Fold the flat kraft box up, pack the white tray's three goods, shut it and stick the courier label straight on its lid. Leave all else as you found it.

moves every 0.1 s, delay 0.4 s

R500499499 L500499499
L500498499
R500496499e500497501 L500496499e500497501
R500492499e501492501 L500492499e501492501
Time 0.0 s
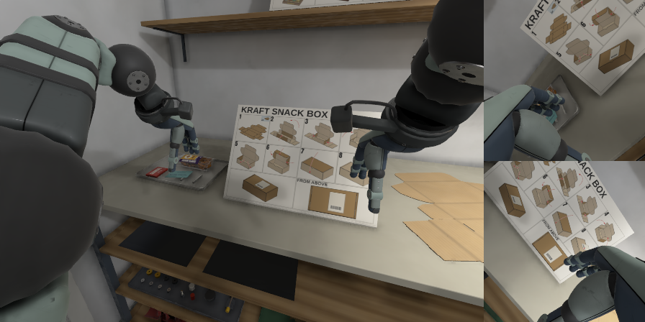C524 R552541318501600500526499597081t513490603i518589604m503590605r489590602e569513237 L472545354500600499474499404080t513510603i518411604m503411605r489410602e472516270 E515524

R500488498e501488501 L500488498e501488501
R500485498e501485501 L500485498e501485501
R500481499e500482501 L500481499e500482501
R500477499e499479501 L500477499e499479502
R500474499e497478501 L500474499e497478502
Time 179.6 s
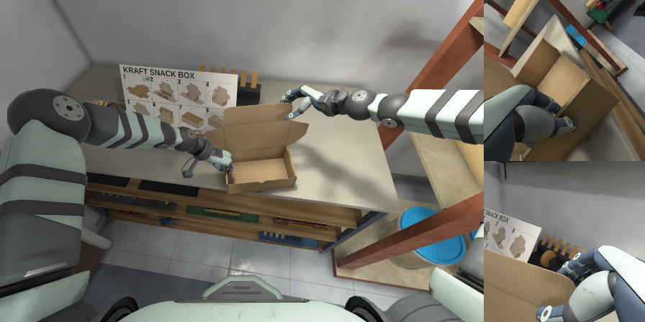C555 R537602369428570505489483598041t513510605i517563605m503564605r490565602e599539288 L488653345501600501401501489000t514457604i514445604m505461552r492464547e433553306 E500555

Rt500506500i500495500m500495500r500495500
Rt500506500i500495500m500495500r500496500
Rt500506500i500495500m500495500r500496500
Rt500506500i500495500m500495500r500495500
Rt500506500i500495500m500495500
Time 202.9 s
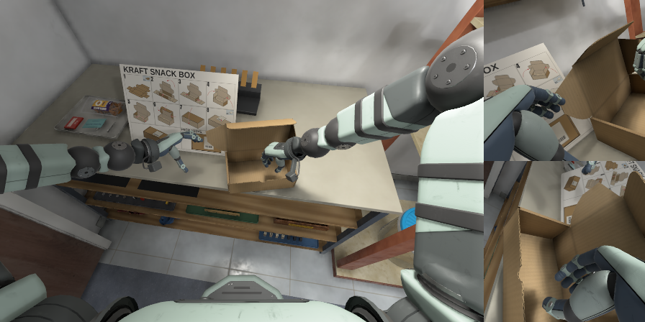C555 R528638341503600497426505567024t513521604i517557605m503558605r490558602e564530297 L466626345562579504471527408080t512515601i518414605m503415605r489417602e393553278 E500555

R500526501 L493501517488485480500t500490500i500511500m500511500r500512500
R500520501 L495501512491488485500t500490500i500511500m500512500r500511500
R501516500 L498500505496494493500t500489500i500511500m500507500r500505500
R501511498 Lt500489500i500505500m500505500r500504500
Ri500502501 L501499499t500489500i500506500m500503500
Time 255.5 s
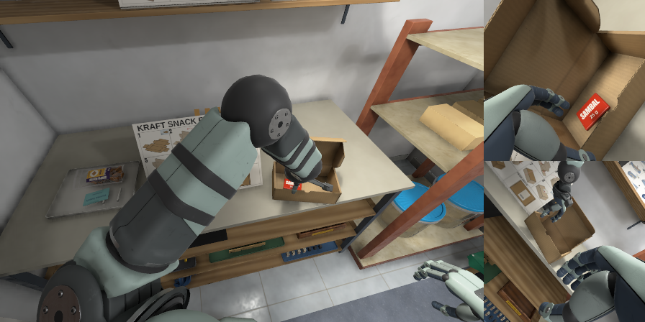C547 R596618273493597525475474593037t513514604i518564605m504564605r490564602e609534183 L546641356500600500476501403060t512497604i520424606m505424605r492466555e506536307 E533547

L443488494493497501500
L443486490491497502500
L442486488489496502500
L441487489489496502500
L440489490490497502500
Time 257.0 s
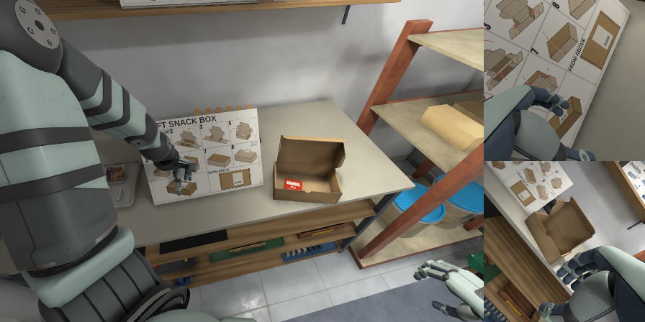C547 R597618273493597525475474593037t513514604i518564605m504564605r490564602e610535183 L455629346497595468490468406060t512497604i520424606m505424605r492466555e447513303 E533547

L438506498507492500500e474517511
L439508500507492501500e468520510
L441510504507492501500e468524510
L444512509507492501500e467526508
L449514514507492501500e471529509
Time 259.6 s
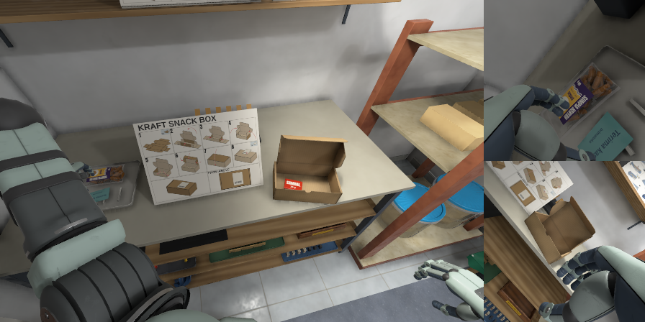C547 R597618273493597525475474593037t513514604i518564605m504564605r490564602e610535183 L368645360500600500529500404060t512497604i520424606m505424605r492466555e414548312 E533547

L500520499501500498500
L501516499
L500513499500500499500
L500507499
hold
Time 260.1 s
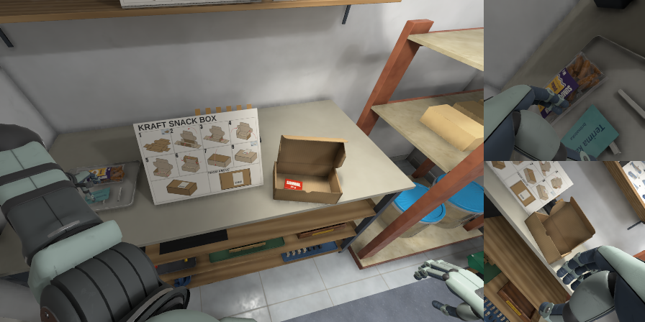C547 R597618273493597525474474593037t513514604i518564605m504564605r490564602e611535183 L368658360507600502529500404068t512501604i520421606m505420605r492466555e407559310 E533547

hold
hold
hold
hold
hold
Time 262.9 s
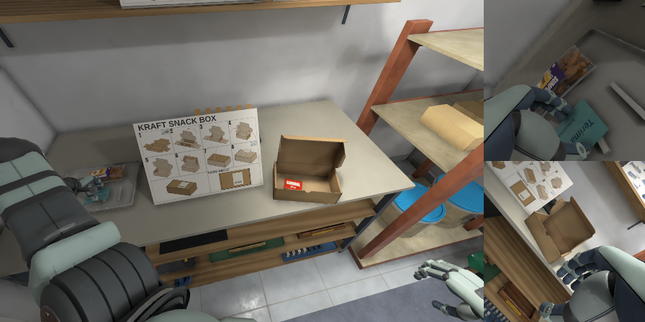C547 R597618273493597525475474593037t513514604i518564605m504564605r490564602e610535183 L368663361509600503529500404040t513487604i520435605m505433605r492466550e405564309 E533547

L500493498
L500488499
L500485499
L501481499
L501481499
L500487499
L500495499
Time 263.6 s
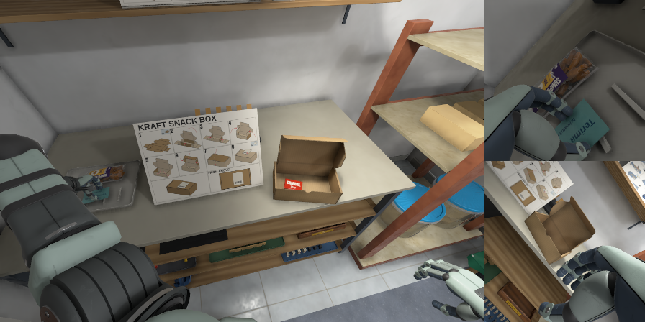C547 R597618273493597525475474593037t513514604i518564605m504564605r490564602e611535183 L368661360509600502529499404039t513486604i519437605m505432606r492464547e406562309 E533547

hold
hold
L500482499
L501465498
L507458495499501501500e515467501
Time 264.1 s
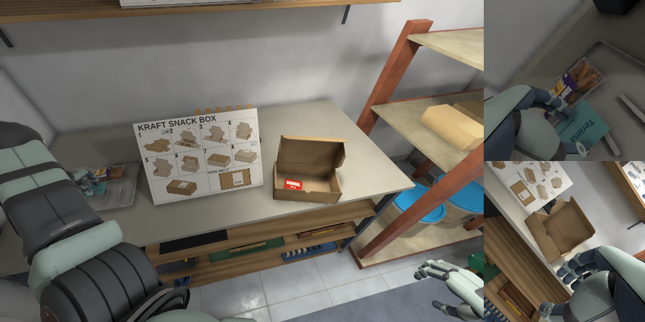C547 R597618273493597525475474593037t513514604i518564605m504564605r490564602e610535183 L368654361509600502529500404039t513486604i519437605m505432606r492464547e408557311 E533547

L515462491497502501500
L528470485495505501500
L540479480492507501500
L547486478491507501500
L550489478491507501500
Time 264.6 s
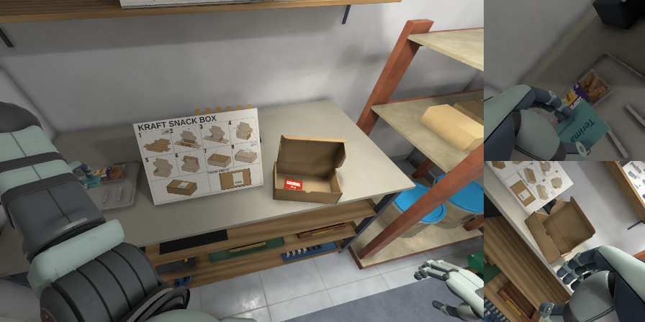C547 R597618273493597525475474593037t513514604i518564605m504564605r490564602e611535183 L369643360508600502529499404039t513486604i519437605m505432606r492464547e412549311 E533547

L551491480491508501500
L552492483491508501500
L553494488492508501500
L554494492493508500500
L554495496494507500500
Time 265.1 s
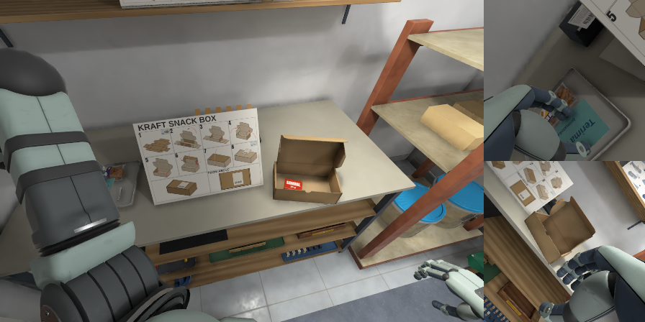C547 R597618273493597525475474593037t513514604i518564605m504564605r490564602e610534183 L392632349505599486517486402039t513486604i519437605m505432606r492464547e430532314 E533547

L554496498494507500500
L555497499495507500500
L554497500496507500500
L554497501497507499500
L554498502498506499500
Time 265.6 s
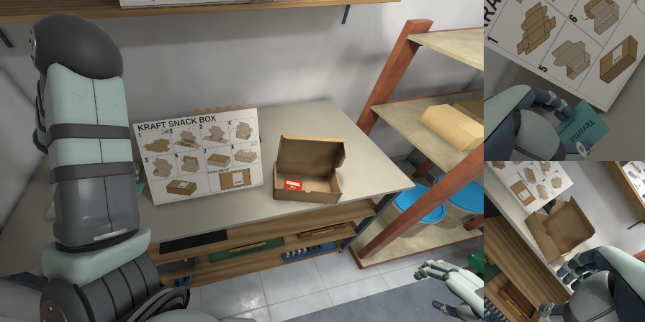C547 R597618273493597525475474593037t513514604i518564605m504564605r490564602e610534183 L420629345501596473504473404039t513486604i519437605m505432606r492464547e454524316 E533547

L554500503500505499500
L553501504502504499500
L553502505503503499500
L553503505505503499500
L553503506506503499500
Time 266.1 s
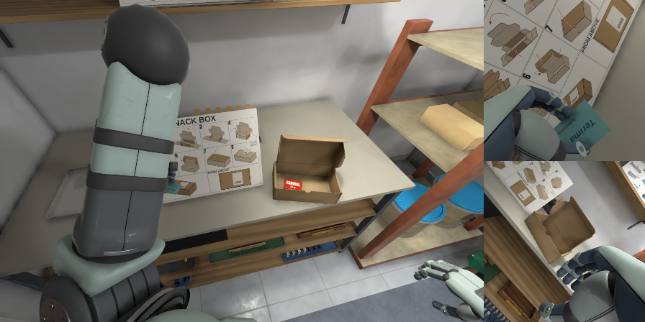C547 R597618273493597525475474593037t513514604i518564605m504564605r490564602e610534183 L447628345497595468493468406038t513486604i519437605m505432606r492464547e476521312 E533547

L552504506506503499500e528504482
L552506507507503499500e515499486
L548506508507504498500e506498491
L530504505505503498500e502499496
Le501500499
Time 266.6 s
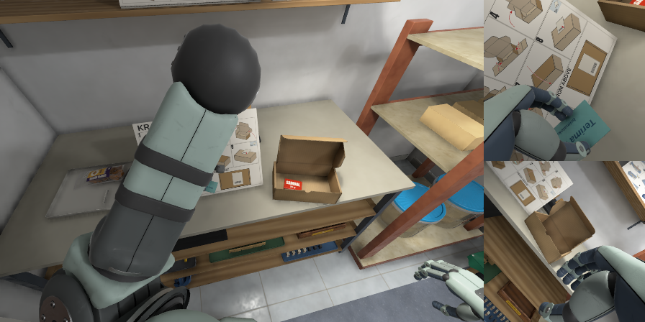C547 R596618273493597525475474593037t513514604i518564605m504564605r490564602e610534183 L475630348496597474487474404038t513486604i519437605m505432606r492464547e496523303 E533547

hold
hold
hold
hold
L498500500
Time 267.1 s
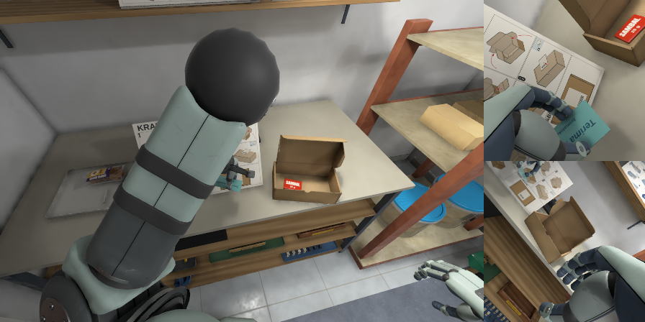C547 R596618273493597525475474593037t513514604i518564605m504564605r490564602e609534183 L495633351497599483481483403038t513486604i519437605m505432606r492464547e500523298 E533547

L497500501
hold
hold
hold
L520505503504502500500e501502502
L541511508508505499500e502505505
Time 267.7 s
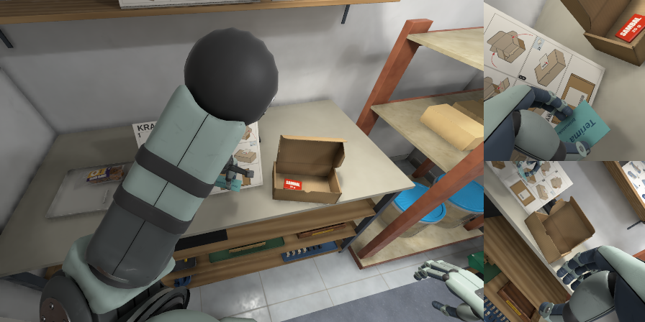C547 R596618273493597525475474593037t513514604i518564605m504564605r490564602e609534183 L494633351498599483481483403038t513486604i519437605m505432606r492464547e500523299 E533547

L551513510510507498500e503509509
L552512508509507498500e503512511
L552509505507505498500e505513510
L552507502505503498500e509514507
L553504498503502499500e512514504
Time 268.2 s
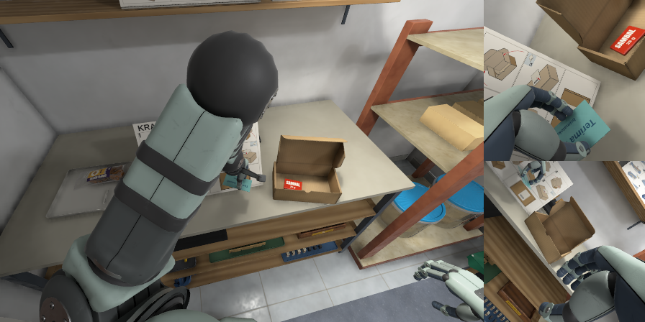C547 R596618273493597525475474593037t513514604i518564605m504564605r490564602e610535183 L506636354498599490477490403038t513486604i519437605m505432606r492464547e501523300 E533547

L553502495e512515503
L554501494e512517504
L554501494e511520507
L553500495e514523504
L552500495e518527501
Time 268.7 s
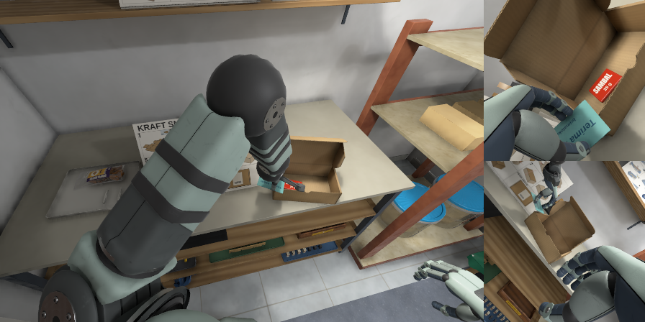C547 R596618272493597525475474593037t513514604i518564605m504564605r490564602e610535183 L534640356500600500470500405038t513486604i519437605m505432606r492464547e504530303 E533547

L552501498e521532499
L549502503501500499500e520537500
L534506516e515539504
L518510529
L507517532
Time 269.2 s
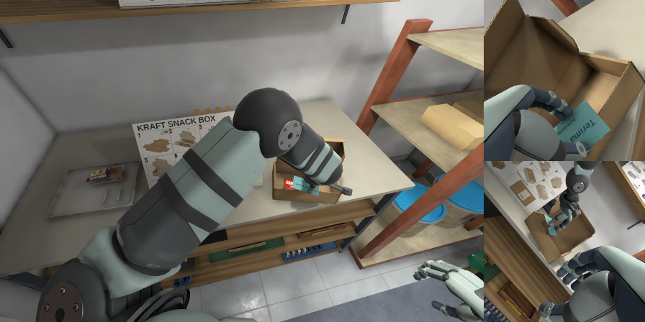C547 R596618273493597525475474593037t513514604i518564605m504564605r490564602e609534183 L563641353500600499470499405038t513486604i519437605m505432606r492464547e511540305 E533547

L502523526
L501527519
L501527513
L500524507
L499521504
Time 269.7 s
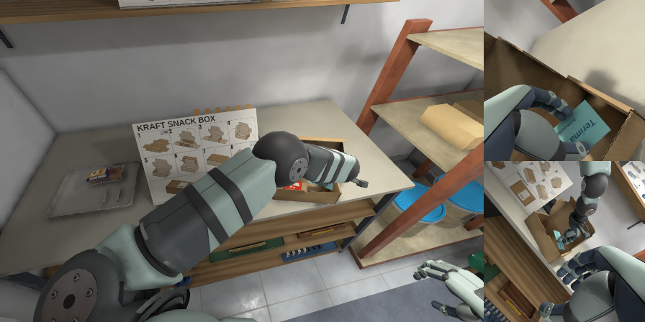C547 R596618273493597525475474593037t513514604i518564605m504564605r490564602e609534183 L576647364500600500470500405038t513486604i519437605m505432606r492464547e518560307 E533547

L498519502
L498518501
L498511500
hold
hold
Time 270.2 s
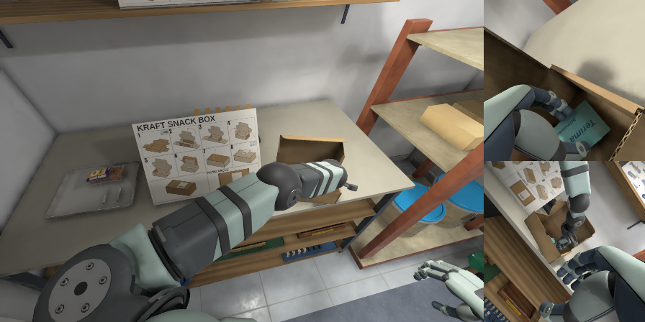C547 R596618272493597525475474593037t513514604i518564605m504564605r490564602e609534183 L577661370500600500470500405038t513486604i519437605m505432606r492464547e519578307 E533547

hold
hold
hold
L497498499
hold
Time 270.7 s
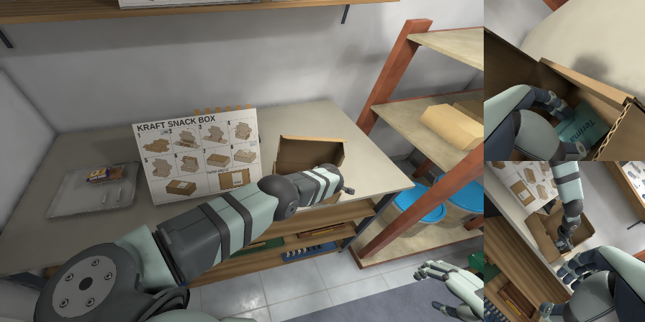C547 R596618272493597525475474593037t513514604i518564605m504564605r490564602e609534183 L577665370500600500470500405038t513486604i519437605m505432606r492464547e519586306 E533547

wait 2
L497498499t500494499i500499500m500505498r500500501
L497497499t500501500i501495500m500500499r500501504
Lt499508500i501490500m500495499r500502507
L498497499499500500500t499510500i501489500m500493500r500501506
L498497499t500510500r500500505
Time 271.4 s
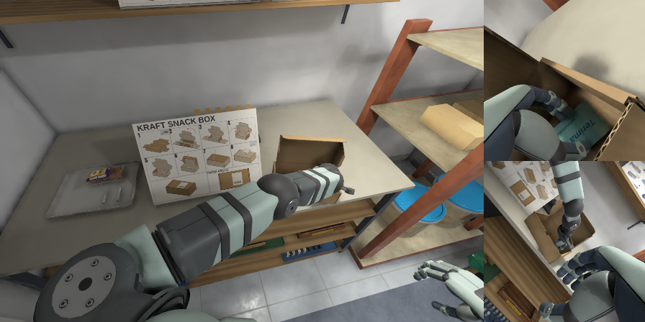C547 R596618272493597525475474593037t513514604i518564605m504564605r490564602e609534183 L577665370500600500470500405038t513486604i519437605m505432606r492464547e519585306 E533547

L498495498t500505500r500500503
L497484497
L497472495
L496464490
L495462483
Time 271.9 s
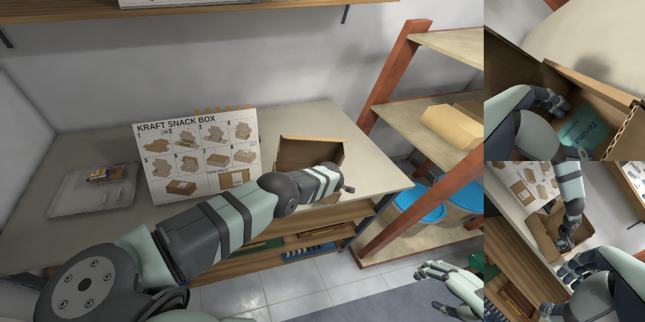C547 R596618272493597525475474593037t513514604i518564605m504564605r490564602e609534183 L577664370500600500470500405055t512494604i520426605m505426605r492466554e519584306 E533547

L494464473
L491471464
L475480467
L457488477
L444495490
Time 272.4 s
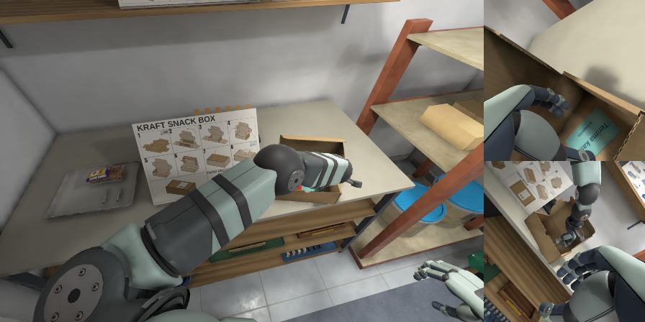C547 R596618272493597525475474593037t513514604i518564605m504564605r490564602e609534183 L576650366500600500470500405058t512496604i520425605m505425605r492466556e518565308 E533547

L437498500
L435499506
L436499506
L437499505
L437498503499499501500
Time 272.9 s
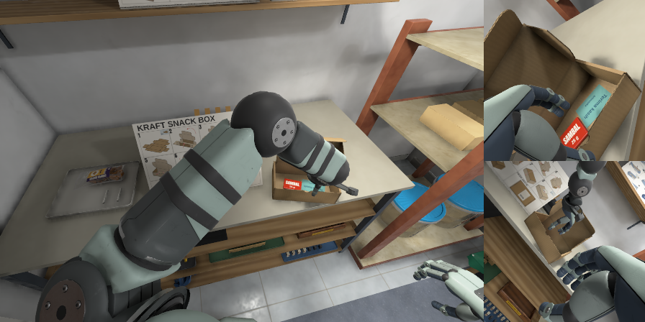C547 R596618273493597525475474593037t513514604i518564605m504564605r490564602e609534183 L561640353501600500470500405058t512496604i520425605m505425605r492466556e508542309 E533547

L436495500497498501500
L437491497494496501500
L438487493491494502500
L439485489490493503500
L440485488489493503500
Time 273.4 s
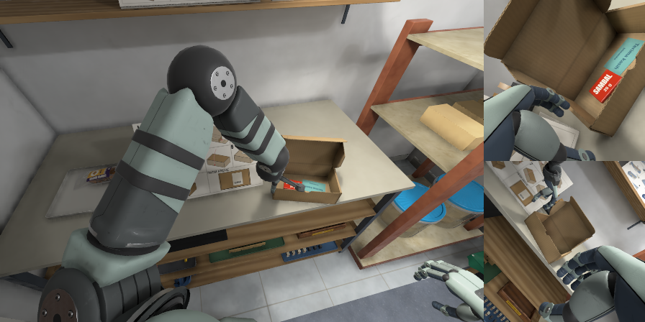C547 R596618272493597525475474593037t513514604i518564605m504564605r490564602e609535183 L528639356500600500470500405058t512496604i520425605m505425605r492466556e487531316 E533547

L440487489490493502500
L439490490491495502500
L438493491492496502500
L437495492492497501500
L438496492493497501500e467495478
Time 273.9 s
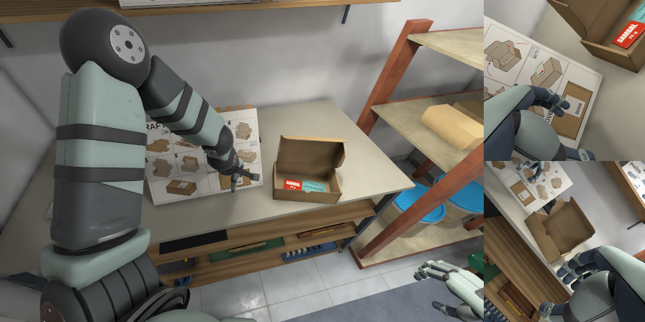C547 R596618272493597525475474593037t513514604i518564605m504564605r490564602e610535183 L499634352498599487479486403058t512496604i520425605m505425605r492466556e460521314 E533547

L438497492495496501500e490489480
L438498494497495501500e507486486
L437500496500494501500e512491493
L436502498502493501500e511497502
L436504499504492500500e507504510
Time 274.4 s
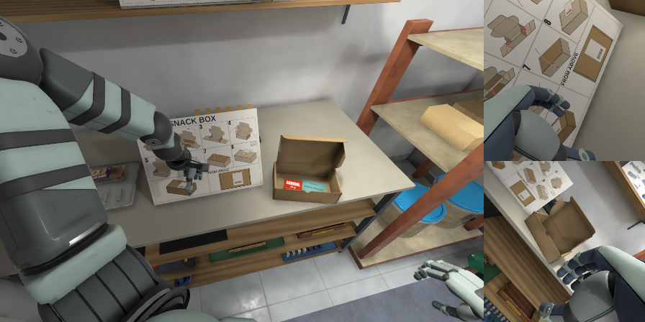C547 R597618273493597525474474593037t513514604i518564605m504564605r490564602e610535183 L463629347497595470488470405058t512496604i520425605m505425605r492466556e435518304 E533547

L436505500506492500500e502510517
L437507501507492500500e497518522
L438507505507493500500e493525525
L441508512507494501500e486530524
L446509519507496501500e475530516
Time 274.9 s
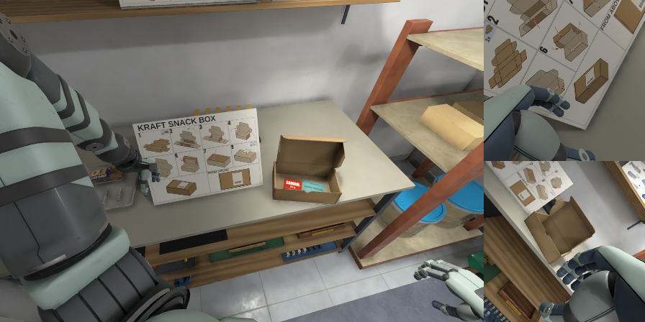C547 R597618273493597525475474593037t513514604i518564605m504564605r490564602e610535183 L430630345500595470499470405058t512496604i520425605m505425605r492466556e438515302 E533547

L452511526506498500500
L457512531506500500500
L461512535506501501500
L463512538507502501500
L464512540507502501500
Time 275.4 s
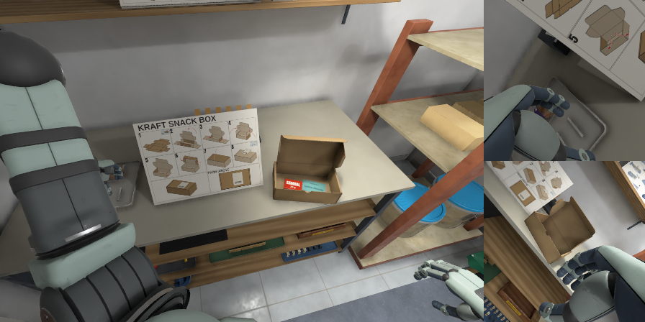C547 R597618273493597525475474593037t513514604i518564605m504564605r490564602e610535183 L398634351502598482510482402058t512496604i520425605m505425605r492466556e432528313 E533547

L466511538506502501500
L472508530505501501500
L479506523504501501500
L484504520504501501500e483534492
L486504518503501501500
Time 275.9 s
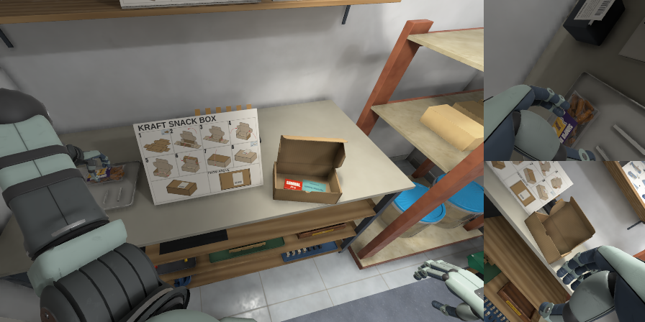C547 R597618273493597525475474593037t513514604i518564605m504564605r490564602e610535183 L377641370501600492508492401058t512496604i520425605m505425605r492466556e415547313 E533547

L490502511503500500500
L493500502
hold
hold
hold
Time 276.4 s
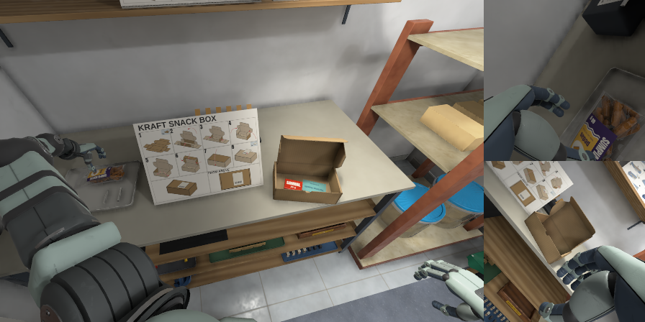C547 R597618273493597525475474593037t513514604i518564605m504564605r490564602e611535183 L366645383501600498506498400058t512496604i520425605m505425605r492466556e406568310 E533547

L501499499
Li500499500
Lt500507500i499491499m500495500r500500503
Lt500519497i499479494m499484497r499496520
Lt499528491i498473490m499477493r497468540
Lt499527486i498476488m498472488r497435534
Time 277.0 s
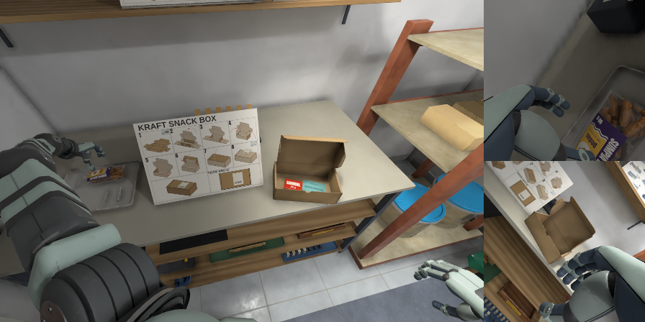C547 R597618273493597525475474593037t513514604i518564605m504564605r490564602e610535183 L364645385500600500506500400058t512496604i520425605m505425605r492466556e405571309 E533547

Li498483489r498432515
Lt500509492i499491493m499487492r501453496
Lt501504495m500493495
Lr501490494
L501500498t501498501i500503502m500504503r500501502
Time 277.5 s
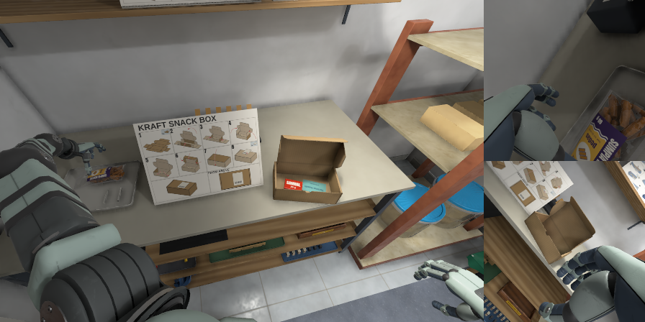C547 R597618273493597525475474593037t513514604i518564605m504564605r490564602e610535183 L364645385500600500506500400080t512525595i518396595m504399597r489426599e405571309 E533547

L502503498500499500500t500494505i500507506m500509507r500506505
L502506498500498500500t500491508i500510508m500512509r500511508
L503507498500498500500t500489508i500511508m500512508r500511508
L503507497500498500500i500511508m500505504r500504503
L503507497500498500500t500494503i500505503m500505503r500504503
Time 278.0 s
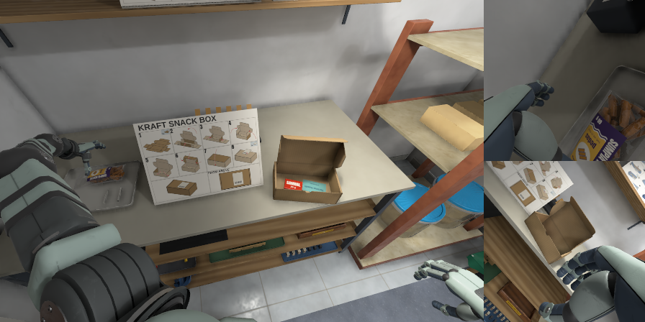C547 R597618273493597525475474593037t513514604i518564605m504564605r490564602e610535183 L364646385500600500506500400080t513531589i518391590m504390591r490392590e405571309 E533547

L503507497500498500500t500495503i500505503m500503502
L503507498500498500500t500497502i500504501m500501500r500503501
L503507498500498500500t500501499i500504501m500503501
L502507498500497500500t500504498i500498499m500501501
L502507498t500499500
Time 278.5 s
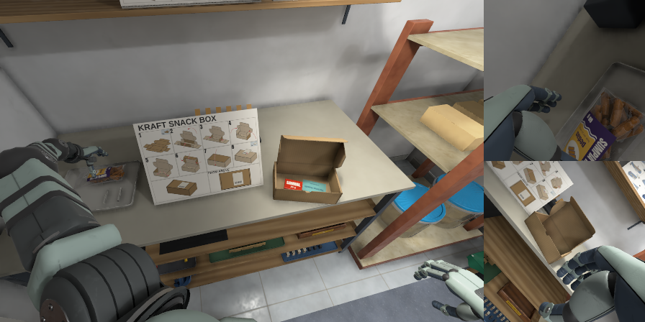C547 R597618273493597525475474593037t513514604i518564605m504564605r490564602e610535183 L365650384500600500510500401080t513518599i517404601m504404602r490404599e405571310 E533547

L503507497500498501500t500499500i500497498m500499500
L503507497500498501500t500498501m499500500r500499500
L503506498500498500500t500498502m500501500
L502509498i501496498m500501500
L502512499501499500500t500498501i501498499
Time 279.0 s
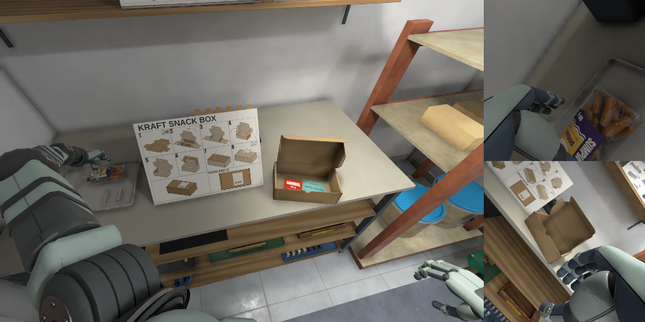C547 R597618273493597525475474593037t513514604i518564605m504564605r490564602e610535183 L366655384500600500514500401080t513517600i517411604m504406603r490407600e405572310 E533547

L501513499
L501510499i500498499
L500508498i500498499
L500506499
L501507499
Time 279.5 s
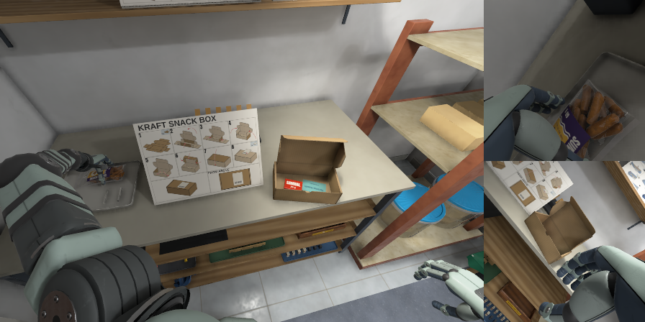C547 R597618273493597525475474593037t513514604i518564605m504564605r490564602e610535183 L368661383500600500517500401080t513514602i518412605m503407603r490406600e405574309 E533547

L502506499i500492496
Li500491495
Li500491495
Li500494496
Li500497498
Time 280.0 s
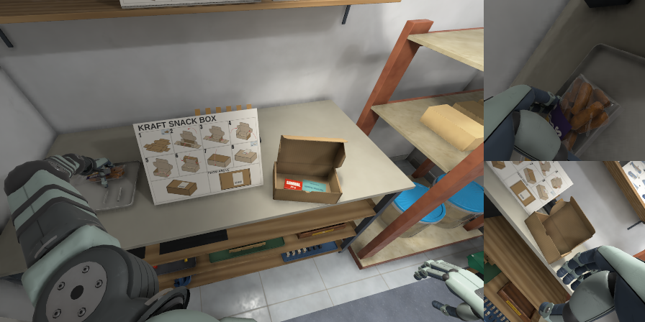C547 R597618273493597525475474593037t513514604i518564605m504564605r490564602e610535183 L367665384500600500517500401080t513514601i518414605m503407603r490406600e405580310 E533547

Li500499499
Lt500498501i500505502m500501501r500502501
Lt500495502i500507502m500505502r500506502
Lt500492503i500510501m500508502r500509502
Lt500489503i501511501m500511502r500511501
Li501512500m500512501r500510501
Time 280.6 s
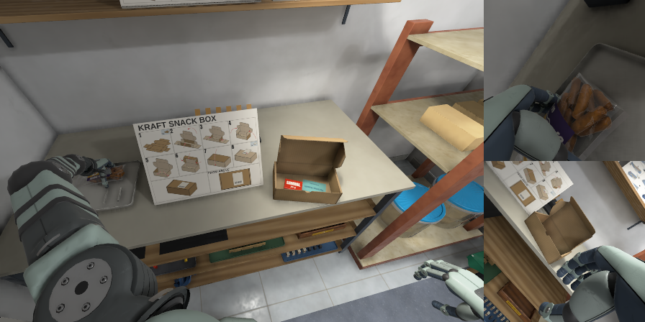C547 R597618273493597525475474593037t513514604i518564605m504564605r490564602e610535183 L367665384500600501517501401080t513514601i517409603m503407603r490406600e406580310 E533547

Lt500493501i500512500r500510500
Lt500495500i500512500m500511501r500510500
Lt500492500i500513500m500511501r500511500
Lt500490500i500513500m500513500r500512500
Lt500488500i500507500m500512500r500512500
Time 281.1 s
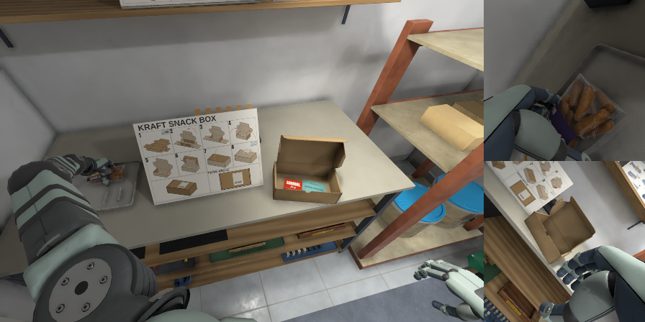C547 R597618273493597525475474593037t513514604i518564605m504564605r490564602e610535183 L367665384499600501517501401076t513506604i518421605m503412604r490418602e406580310 E533547

Lt500487500i500505500m500512500r500505500
Lt500487500i500505500m500510500r500505500
L500502497t500487500m500511500
Lt500487500m500505500
Lt500489500i500505500m500505500
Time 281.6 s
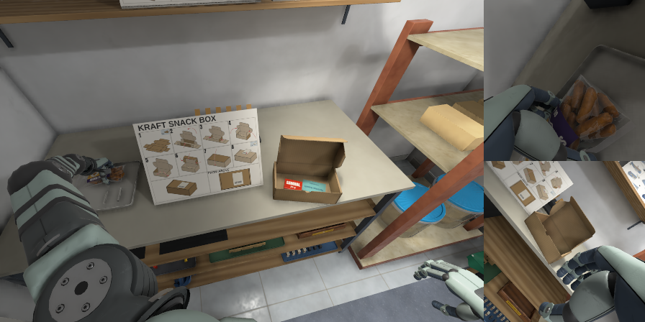C547 R597618273493597525475474593037t513514604i518564605m504564605r490564602e610535183 L367665384500600501517501401056t513498604i518433605m503426605r490433602e406580310 E533547

Lt500495500i500505500
Lt500495500i500505500
Lt500495500
L500502498499500500500
hold
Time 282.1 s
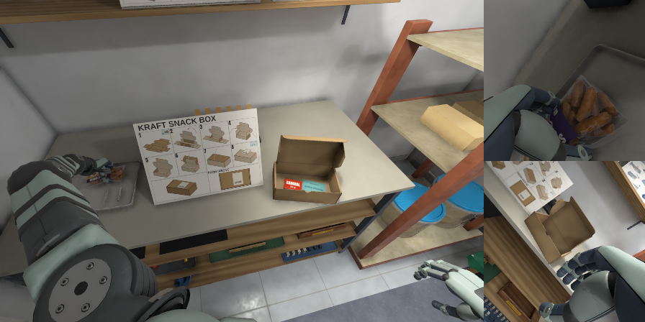C547 R597618273493597525475474593037t513514604i518564605m504564605r490564602e610535183 L367665384500600501517501401044t513492605i518434606m503436605r490437602e405580311 E533547

Lt500494500
hold
hold
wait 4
Li500504499m500501500r499505500
Lt500494499i500505499r499506500
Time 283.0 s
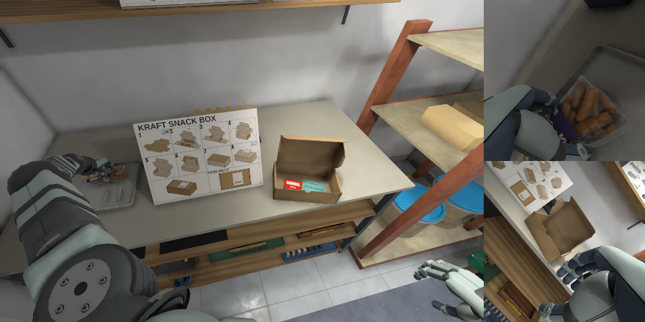C547 R597618273493597525475474593037t513514604i518564605m504564605r490564602e610535183 L367665384500600500517500401041t513490605i518435606m503438605r490438602e406580311 E533547

hold
hold
Lm500502500
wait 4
L500497498
L500494498
L500491499t500495500i500503500r501502500
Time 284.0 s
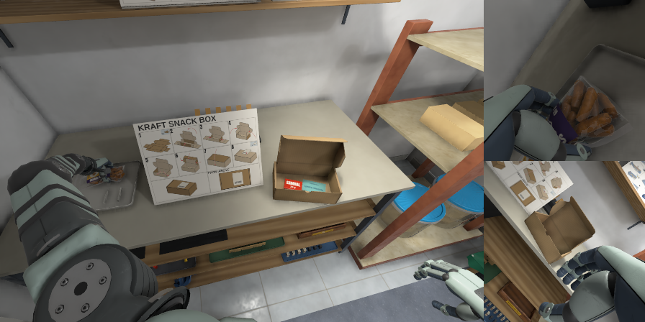C547 R597618273493597525475474593037t513514604i518564605m504564605r490564602e610535183 L367665384500600500517500401037t513488604i518438605m503439605r489442602e406580310 E533547

L500490498m500501500
L502489498r500503500
L501486498t500496500i500503500m500502500
L500483499t500496500
L499481498i500503500m500502500r500503499
